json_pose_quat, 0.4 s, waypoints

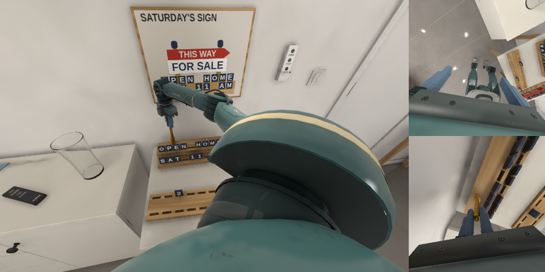R 555 -496 210, 0 0 -100, -98 22 0, 14. L 384 164 541, 0 0 -100, 0 -100 0, 110. Base. Head -58 40. Camera 75 -72 649, 41 -65 -64, -85 -53 0
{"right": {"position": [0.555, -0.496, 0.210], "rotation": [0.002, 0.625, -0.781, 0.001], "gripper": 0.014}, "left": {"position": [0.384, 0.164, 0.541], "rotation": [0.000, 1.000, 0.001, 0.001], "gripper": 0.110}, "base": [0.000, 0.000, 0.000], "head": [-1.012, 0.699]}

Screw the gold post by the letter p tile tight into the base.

{"right": {"position": [0.555, -0.496, 0.211], "rotation": [0.002, 0.268, -0.963, 0.005], "gripper": 0.000}, "left": {"position": [0.383, 0.163, 0.541]}, "head": [-1.009, 0.698]}
